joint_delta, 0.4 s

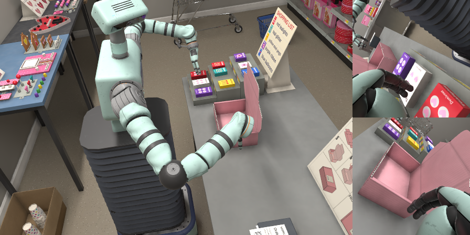R joints 32 67 -24 108 114 -76 -13, 450 -256 937, 2 3 -100, 39 92 3, 54, tips 12 6 105, 18 72 106, 3 72 106. L joints 4 85 -15 99 143 -74 -79, 371 409 890, 21 -2 -98, 6 100 0, 72, tips 12 3 104, 18 -82 106, 3 -82 106. Torso joints 263. Base. Camera 211 -1153 1832, 0 78 -63, 99 -10 -12

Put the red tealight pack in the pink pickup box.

R500500500500500500500501t500501500i500500500m500500500 L515447470461458500479501i500500500m500500500 B500500500
